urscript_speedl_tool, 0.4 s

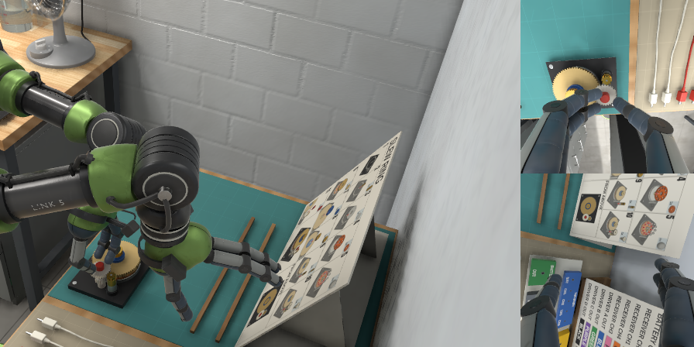R 23 627 511, 62 78 5, 78 -62 5, 126, tips 0 -75 146, 12 74 147, -12 74 147. L -203 772 681, 0 100 0, -48 0 -88, 15, tips 0 17 146, 12 -16 146, -12 -15 146. Camera 854, 7 62 78, 99 -11 0

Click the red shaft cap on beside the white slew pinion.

speedl(in_tool([0.000, 0.000, 0.000, 0.00, 0.00, 0.00]), a=5) # right
rq_move(0) # right
set_thumb([0.000, 0.000, 0.000]) # right
set_index([0.000, 0.000, 0.000]) # right
set_middle([0.000, 0.000, 0.000]) # right
speedl(in_tool([-0.082, -0.082, -0.100, 0.04, 0.15, 0.00]), a=5) # left
rq_move(166) # left
set_thumb([0.000, 0.037, 0.000]) # left
set_index([0.000, -0.036, 0.000]) # left
set_middle([0.000, -0.036, -0.001]) # left
